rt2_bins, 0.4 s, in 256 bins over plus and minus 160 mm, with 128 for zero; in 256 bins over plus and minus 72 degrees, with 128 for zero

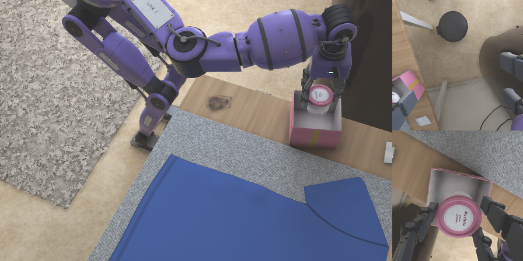R 723 -244 165, 0 -1 -100, -96 -27 0, 66. L 613 53 328, 0 0 -100, 0 100 0, 128. Camera 796 -1045 1141, -28 49 -83, 91 42 -6

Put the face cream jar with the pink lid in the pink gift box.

0 129 129 94 129 128 129 155 128 128 128 128 128 128 0
